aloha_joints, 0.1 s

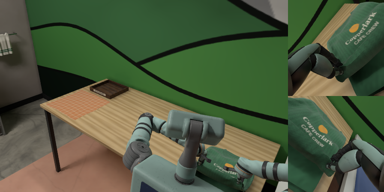R joints 103 57 -101 124 -154 78 -101, 479 -108 126, 1 0 -100, 100 6 1, 1, tips 17 26 105, 18 40 105, 4 38 105. L joints 82 53 -76 126 77 -105 129, 467 100 126, 2 0 -100, -100 -6 -2, 0, tips 10 -27 105, 18 -38 104, 4 -41 107. Torso joints 229. Base. Camera -498 -241 1020, 70 55 -45, 63 -78 3
[1.433, 0.925, -1.330, 2.190, 1.348, -1.841, 2.259, 0.00, 0.010, -0.027, 0.105, 0.018, -0.038, 0.104, 0.004, -0.041, 0.107, 1.794, 0.996, -1.761, 2.171, -2.690, 1.361, -1.756, 0.01, 0.017, 0.026, 0.105, 0.018, 0.040, 0.105, 0.004, 0.038, 0.105, 0.229, 0.000, 0.000, 0.000]

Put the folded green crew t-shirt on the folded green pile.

[1.418, 0.919, -1.342, 2.206, 1.329, -1.850, 2.283, 0.01, 0.016, -0.056, 0.093, 0.015, -0.021, 0.095, 0.004, -0.029, 0.100, 1.781, 0.992, -1.772, 2.192, -2.724, 1.375, -1.732, 0.00, 0.016, 0.055, 0.093, 0.015, 0.021, 0.095, 0.004, 0.028, 0.099, 0.229, 0.000, 0.000, 0.000]
